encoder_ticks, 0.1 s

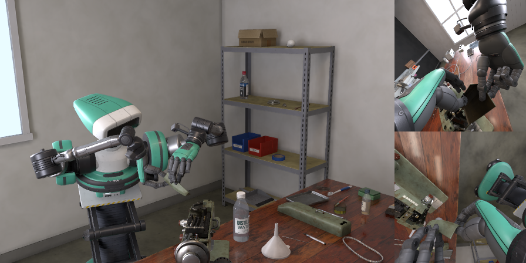R joints 130 15 -78 78 -67 82 -6, 578 131 267, 18 89 -43, -24 -39 -89, 0, tips 15 35 125, 22 48 123, 7 48 122, -10 43 55, -22 42 51. L joints -35 126 84 90 122 -60 -11, 632 151 291, 8 -22 -97, -66 72 -21, 16, tips 15 -30 125, 24 -60 126, 6 -62 126, -10 -40 67, -21 -39 59. Torso joints 57. Camera 1961 -246 794, -92 33 -23, 34 94 -2
3530,2219,1158,2933,1291,2985,1985,0,15,35,125,22,48,123,7,48,122,-10,43,55,-22,42,51,1644,3477,2999,3066,3432,1361,1924,16,15,-30,125,24,-60,126,6,-62,126,-10,-40,67,-21,-39,59,57

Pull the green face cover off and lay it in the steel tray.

3530,2220,1158,2934,1291,2984,1986,0,14,56,117,21,40,119,5,40,118,-11,44,55,-22,42,51,1632,3469,2991,3084,3427,1384,1924,6,15,-35,125,24,-54,126,6,-56,126,-10,-40,67,-21,-39,59,57
